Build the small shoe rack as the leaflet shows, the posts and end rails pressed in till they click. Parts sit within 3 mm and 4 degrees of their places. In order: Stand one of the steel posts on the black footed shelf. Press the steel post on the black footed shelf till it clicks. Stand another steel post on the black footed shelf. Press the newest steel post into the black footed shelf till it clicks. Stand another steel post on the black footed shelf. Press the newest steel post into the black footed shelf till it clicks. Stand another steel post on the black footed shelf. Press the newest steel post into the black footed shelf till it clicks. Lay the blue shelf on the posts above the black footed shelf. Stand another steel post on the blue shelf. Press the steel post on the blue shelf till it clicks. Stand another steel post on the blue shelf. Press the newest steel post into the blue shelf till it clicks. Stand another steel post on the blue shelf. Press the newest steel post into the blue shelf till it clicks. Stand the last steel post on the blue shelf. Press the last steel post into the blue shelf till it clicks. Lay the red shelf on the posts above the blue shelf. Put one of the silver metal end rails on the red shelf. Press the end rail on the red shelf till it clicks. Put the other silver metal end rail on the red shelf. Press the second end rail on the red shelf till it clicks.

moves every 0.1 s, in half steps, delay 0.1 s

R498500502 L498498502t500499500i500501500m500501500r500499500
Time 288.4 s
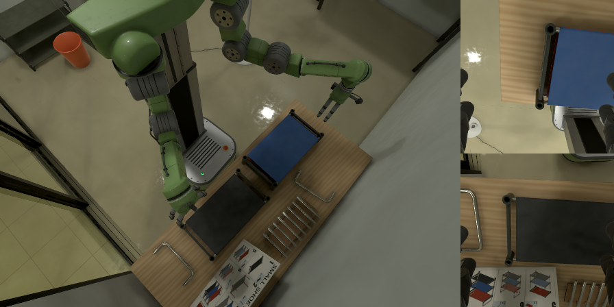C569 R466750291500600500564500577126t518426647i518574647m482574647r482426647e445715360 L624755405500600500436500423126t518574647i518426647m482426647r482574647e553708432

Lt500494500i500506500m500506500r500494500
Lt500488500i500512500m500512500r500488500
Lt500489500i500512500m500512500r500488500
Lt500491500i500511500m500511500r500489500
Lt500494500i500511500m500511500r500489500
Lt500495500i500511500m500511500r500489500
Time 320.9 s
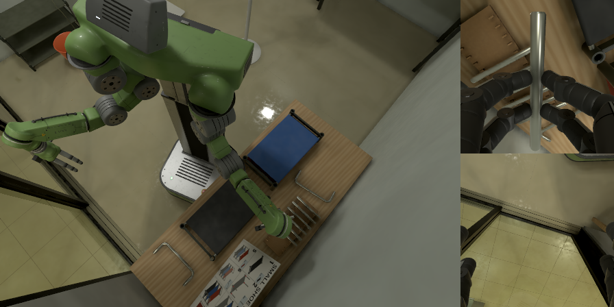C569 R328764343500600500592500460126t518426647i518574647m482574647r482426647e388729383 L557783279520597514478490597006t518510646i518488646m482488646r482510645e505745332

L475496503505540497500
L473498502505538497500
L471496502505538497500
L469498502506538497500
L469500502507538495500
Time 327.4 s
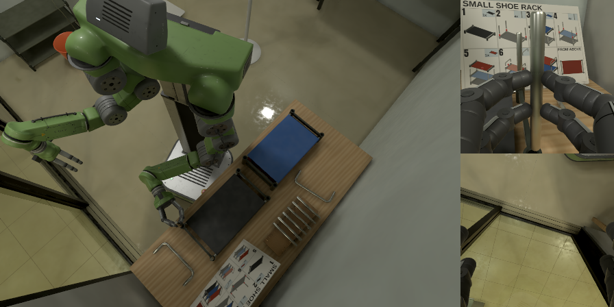C569 R328764343500600500592500460126t518426647i518574647m482574647r482426647e388729383 L450789279555500417417500445006t518510646i518488646m482488646r482510646e485761350

L504500501
hold
L504500503
L506508503
L508518503502500500500
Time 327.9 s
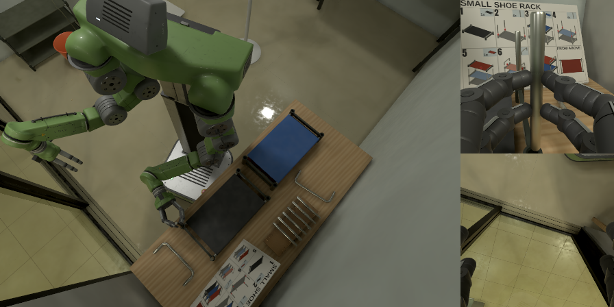C569 R328764343500600500592500460126t518426647i518574647m482574647r482426647e388728383 L451790278555500416416500445006t518510646i518488646m482488646r482510646e485761350

L506520503
L504520503
L502520502
L502518502t500488494i500519491m500519491r500483492
L502510502t500496499i500507498m500507498r500494498
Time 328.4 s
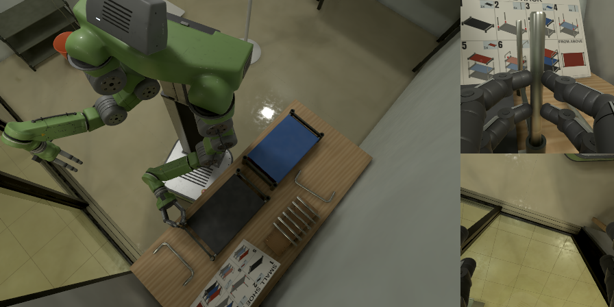C569 R328764343500600500592500460126t518426647i518574647m482574647r482426647e388728383 L451795279555500416416500445006t518510646i518488646m482488646r482511646e484762350

L502504500t500501500i500499500m500499500r500501500
Lt500501500i500499500m500499500
Lt500501499i500498499m500498499r500501499
Lt500502499i500498499m500498499r500502499
Lt500503500i500497500m500497500r500503500
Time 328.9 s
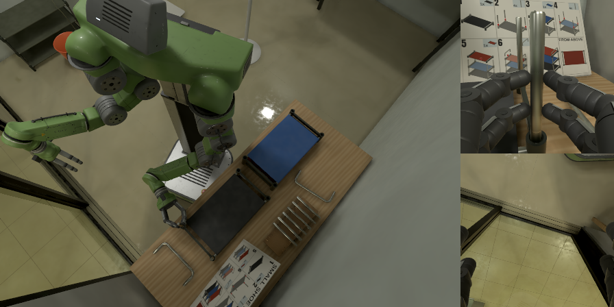C569 R328764343500600500592500460126t518426647i518574647m482574647r482426647e388728383 L451797279555501416416500445011t518513646i518486646m482486646r482513646e483762350

hold
L502496502t500502501i500499501
L502478500t500502500r500502500
L504460501i500499500r500502500
L506444499r500502501
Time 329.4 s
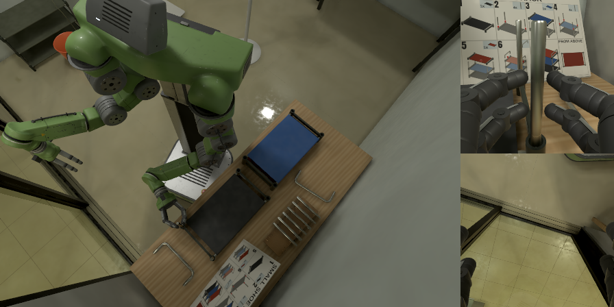C569 R328765343500600500592500460126t518426647i518574647m482574647r482426647e388729383 L451794279555501416416500445017t518516646i518483647m482484646r482516646e484762350

L504436499498500500500t500501500
L504442499
L504458501
L502478500m500499501
hold
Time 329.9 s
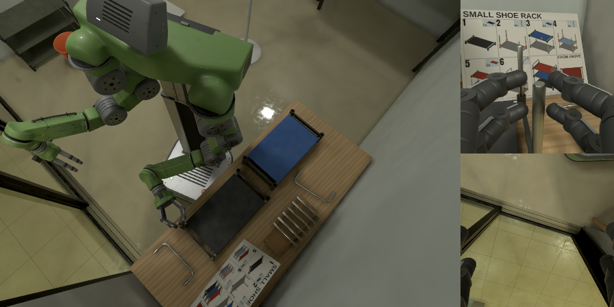C569 R328764343500600500592500460126t518426647i518574647m482574647r482426647e388728383 L452781278555501416416500445019t518517646i518482646m482483646r482518647e489760351

hold
Lt500498500i500502500m500503500r500497500
Lt500496501i500504501m500506500r500495500
Lr500495500
Lt500495500i500505500m500506500r500494500
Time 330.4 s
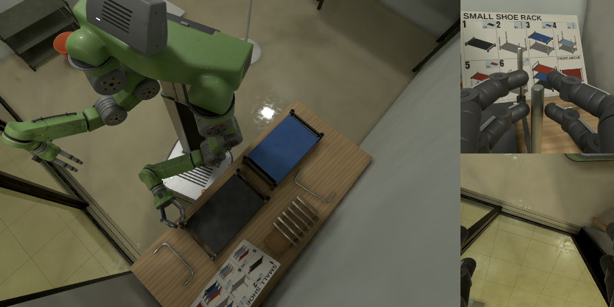C569 R328764343500600500592500460126t518426647i518574647m482574647r482426647e388728383 L452780278555500416416500445014t518515647i518484647m482486647r482515647e489760351

Lt500494500i500506500m500506500r500494500
Lt500494499i500506499m500501499r500499499
Lt500494500i500506500r500500499
Lt500495500i500506500
Lt500499499i500502499m500506498r500495498
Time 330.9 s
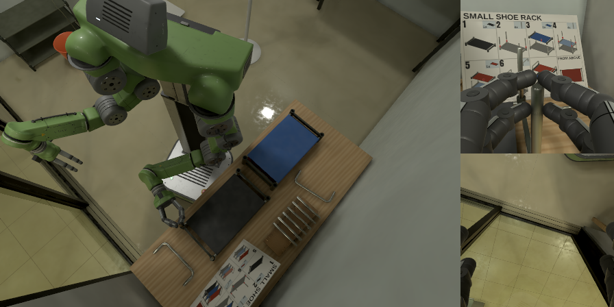C569 R328764343500600500592500460126t518426647i518574647m482574647r482426647e388728383 L452780278555500416416500445000t518507647i518492647m482487647r482514647e489760351

Lt500494496i500510494m500514495r500486495
L502502502t500488492i500519488m500523489r500477489
L504512503t500484491i500523486m500527486r500472486
L504526501
L504538501
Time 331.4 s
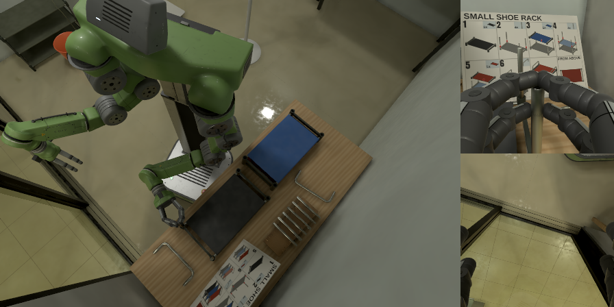C569 R328764343500600500592500460126t518426647i518574647m482574647r482426647e388728383 L452781278555499416416500445000t519505645i518495645m482489646r482511646e489760351

L504544501
L506544499
hold
L501502494502500500500
R501500492
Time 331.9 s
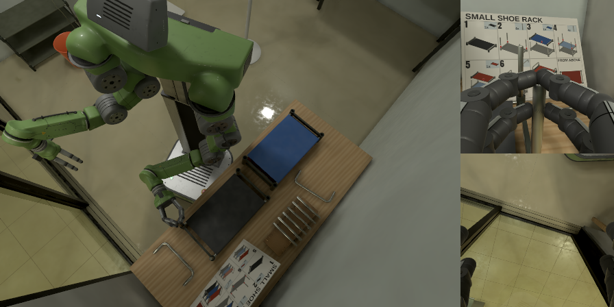C569 R328764344500600500592500460126t518426647i518574647m482574647r482426647e388729383 L452782279555497417417498445000t521505645i518493645m482490646r482512647e487760351

hold
L500504500500500500500
hold
L502502502
L502500500
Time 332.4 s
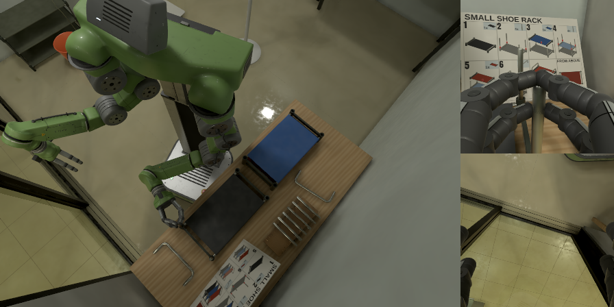C569 R328764343500600500592500460126t518426647i518574647m482574647r482426647e388729383 L452782278555497417417498445000t520504645i518494645m482491646r482512647e487761351

L502498500502500500500
L506492503506500501500
L508486503508502501500
L506488503
hold
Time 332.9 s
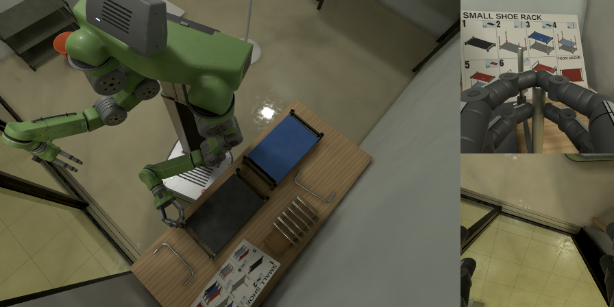C569 R328765343500600500592500460126t518426647i518574647m482574647r482426647e388729383 L452780278555501416416500445000t519504645i518494645m482491646r482512647e489760351

hold
hold
L502504502
L502510502t499487493
Lt499493496i500515492m500511494r500488493
L502504500t500505499i500500498m500496500r500502499
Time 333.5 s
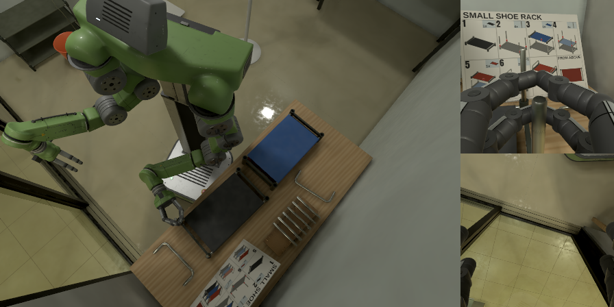C569 R328765343500600500592500460126t518426647i518574647m482574647r482426647e388729383 L452781278555501416416500445000t519504645i518494645m482497643r482505644e489760351

Lt500513501i500489501m500486503r500512502
Lt500512502i500487502m500486503r500512502
hold
hold
hold
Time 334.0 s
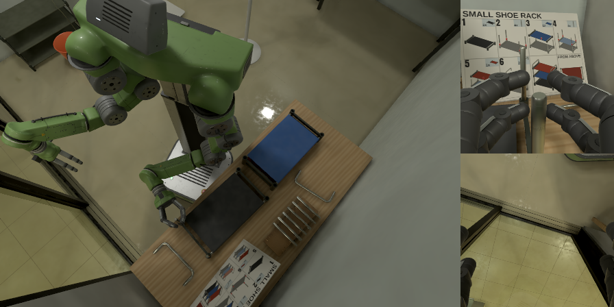C569 R328765343500600500592500460126t518426647i518574647m482574647r482426647e388729383 L452781278555501416416500445017t519517646i518484646m482484646r482516646e489760351

hold
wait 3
L506500503
hold
hold
hold
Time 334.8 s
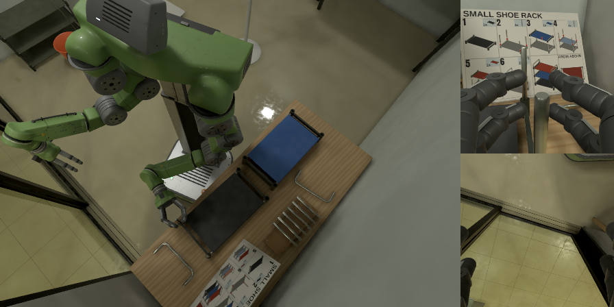C569 R328765343500600500592500460126t518426647i518574647m482574647r482426647e388729383 L453782278555501416416500445020t519518647i518482647m482482647r482518646e490760351

L497474508
L492448515
L494428517497496506500
L500424514492492511500
L512448502487488520500
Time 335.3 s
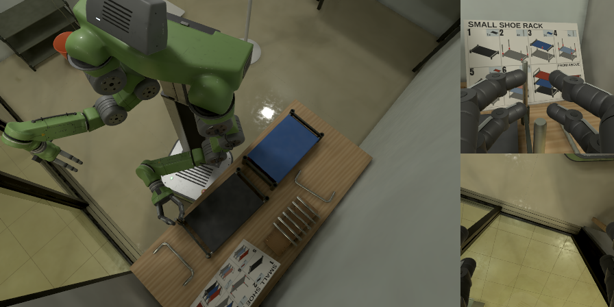C569 R328765343500600500592500460126t518426647i518574647m482574647r482426647e388729383 L451770281556501417417497444020t519518647i518482647m482482647r482518646e491759352

L524480487484484526500
L531498478482482530500
L531500478481482532500
L533500480481482532500
L533500480482482530500
